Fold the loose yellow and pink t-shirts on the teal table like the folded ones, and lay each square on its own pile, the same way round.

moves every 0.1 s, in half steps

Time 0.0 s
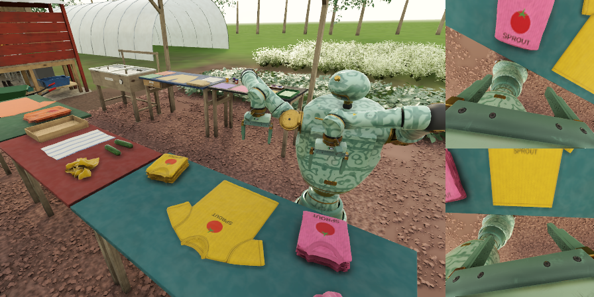C528 R537620493500600499406500535110e533562566 L604637453500600499406501534110e670568427

hold
B501497499
B503490495
R498500501 L498500501 B505481490
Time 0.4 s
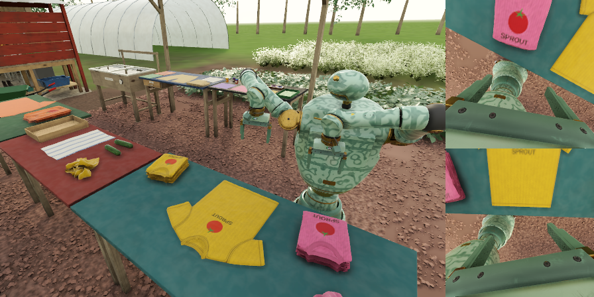C528 R534620495500600499407500536110e531562567 L601637453500600499406500535110e667568427

B507471485
B509462481
B511455477
B513450474
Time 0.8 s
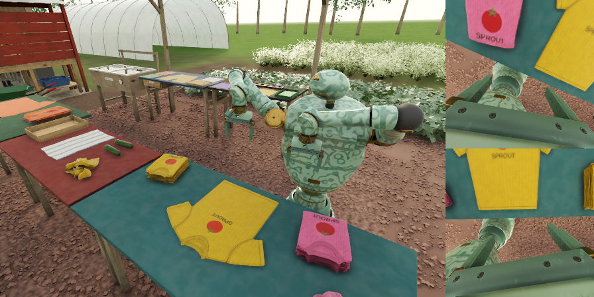C528 R514620504500600499409500541110e518562575 L578637459500600499409501541110e646568428

B514445472
B514442471
B514440470
B514441470
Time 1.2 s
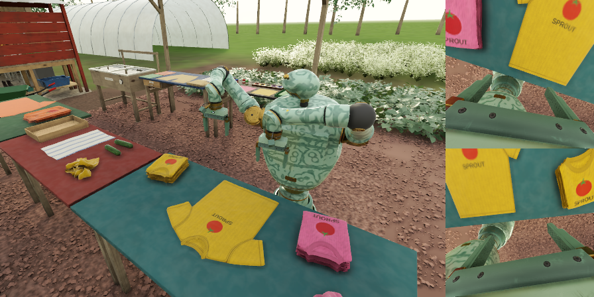C528 R486620520500600499413500549110e497562590 L546637469500600499413501549110e611568432

B513443471
B513447473
B512453476
B510460480
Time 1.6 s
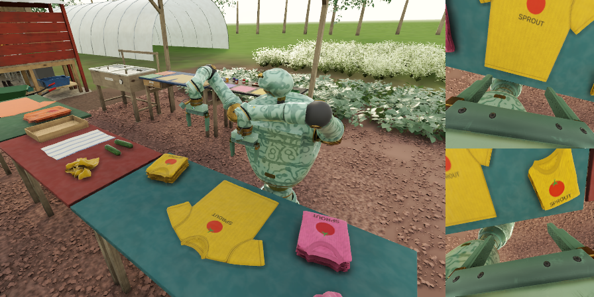C528 R463620535500600499417501556110e479562605 L519637480501600499417501556110e580568438

B508467484
B506476488
B504486493
hold
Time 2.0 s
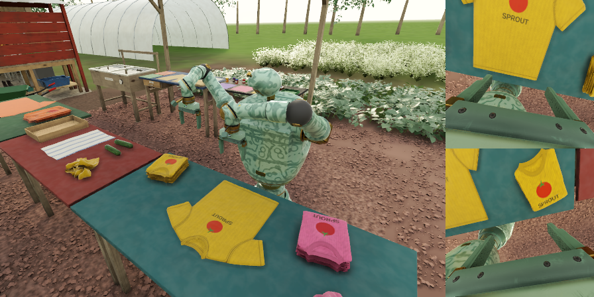C528 R454620542500600499419501558110e470563613 L508637485501600499419501558110e565568442

hold
hold
hold
hold
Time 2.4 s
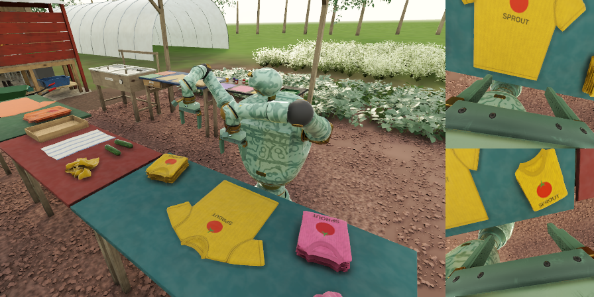C528 R454620542500600499419500558110e470562613 L509637485500600499419501558110e565568442

hold
hold
hold
R498502499498500499500
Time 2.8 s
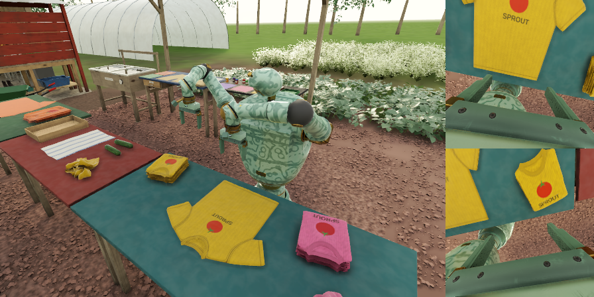C528 R455620542500600499419501558110e470562613 L509637485500600499419501558110e565568442

R492504498492500498500
R485508496487500494500
R477514494483500493500e473554522
R471522486477498492500e465572524
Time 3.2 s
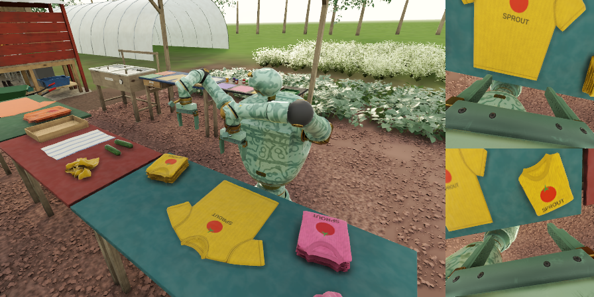C528 R451623540504599488419510558110e467570616 L509637485500600499419501558110e565568442

R469530477474496489500e457584520
R470536465472492488500e450594509
R472542449474488491500e441600490
R479546432475484491500e434604470
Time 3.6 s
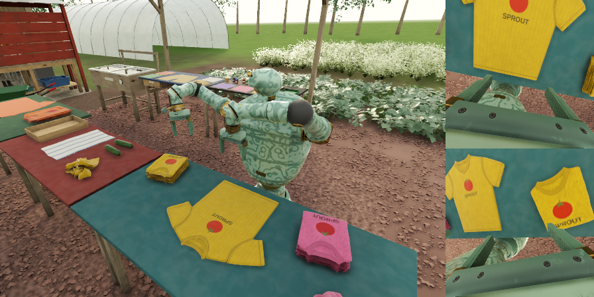C528 R444631531514594469417528548110e456590618 L509637485500600499419501558110e565568442

R488546414477478494500e433596451
R499542398478472496500e431582427
R510538387483466502500e432570409
R522530382487464509500e440548394
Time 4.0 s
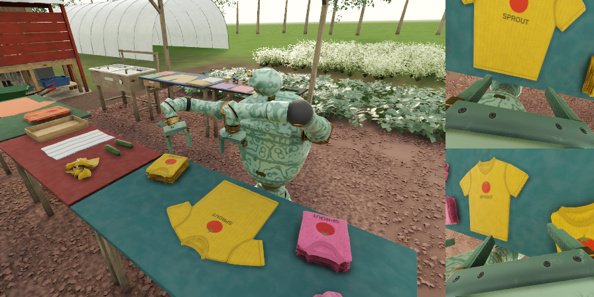C528 R444640508525589461409535523110e441609602 L508637485500600499419501558110e565568442

R531520380491464516500e449522383
R535512385494464521500e460500381
R537508396497464526500e472482389
R533502409498466529500e483472394
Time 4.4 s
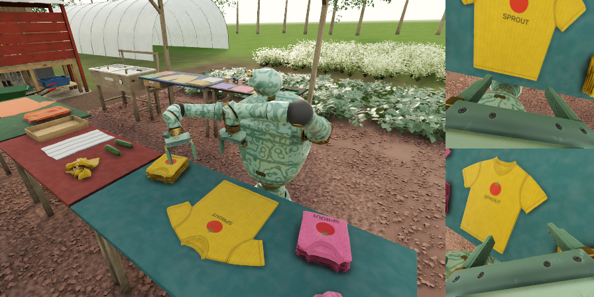C528 R451643484520592465402519496110e432610577 L509637485500600499419501558110e565568442

R529498425500472529500e492466407
R523498438500476529500e500458425
R516494450499480527500e504462439
R511494466501486521500e506468456
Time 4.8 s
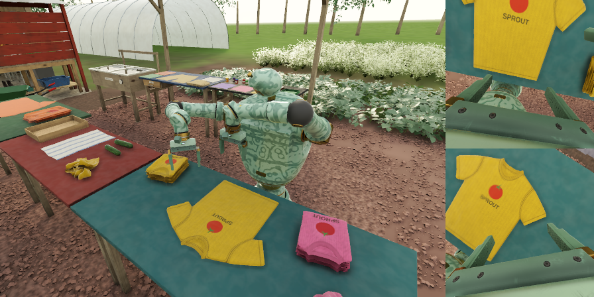C528 R456642472506595468402499479110e432602559 L509637485500600499419501558110e565568442

R506496479501492513500e505476472
R503496490500496506500e503486488
Re501498498
hold
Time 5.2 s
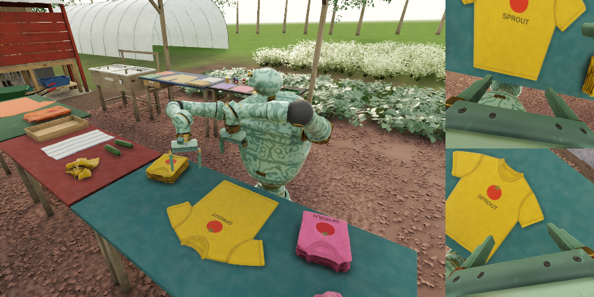C528 R456642470503595469403495476110e432598555 L509637485500600499419501558110e565568442

hold
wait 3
R501496502
hold
R502498501
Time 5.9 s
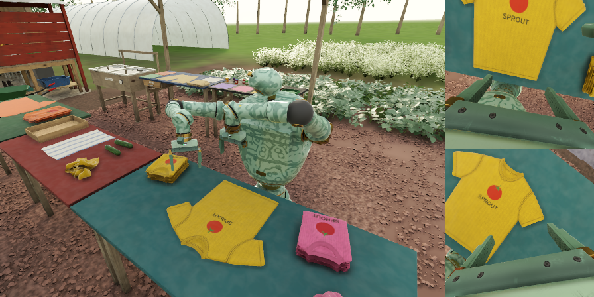C528 R456642470503595469403495476110e432598555 L509637485500600499419501558110e565568442

hold
hold
R501500498 L503500488499504502500
R499500496498498501494 L505500474499508502494
R498500491 L508500456501512504500
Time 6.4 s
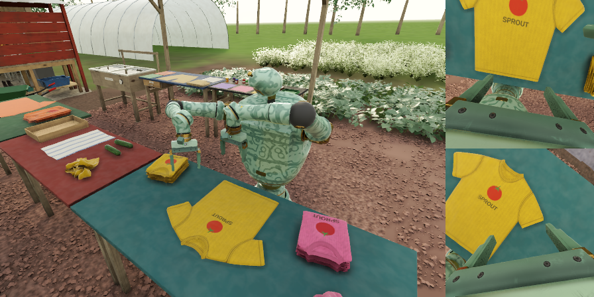C528 R456642469503595468403495476104e432599555 L509637481499600499421500561104e567569440

R497502489500500500495 L509500442500516506493
R494504484500498500500 L513502429498520506500
R493506481500498500495 L514506419498522508495
R493510481498498499500 L510510416498524508500
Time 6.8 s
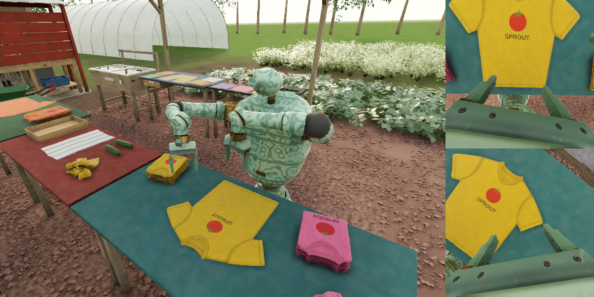C528 R455643465503595468403495475094e433599552 L512638465494600500432496573094e576575430

R495512480498498499495 L510510418498524508495
R494514478498496499500 L507512419497524510500
R494516478499496498495 L506514419497524510495
R492520477 L506518419495524509500
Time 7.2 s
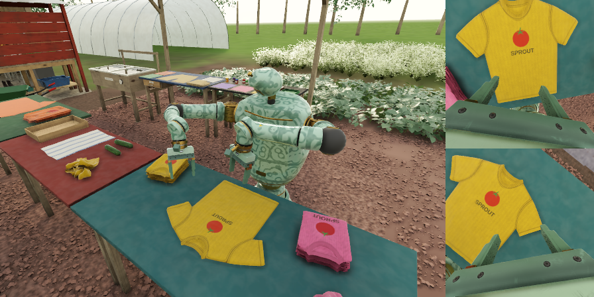C528 R453647460506594467404496472084e433602549 L513642447487599500447493584084e587585422

R490520477498498499494 L504520418495524509494
R492522477498496499500 L501522419495524509500
R492524475498496499495 L497524420495524509495
R491528473498496499500 L494526422495524511500
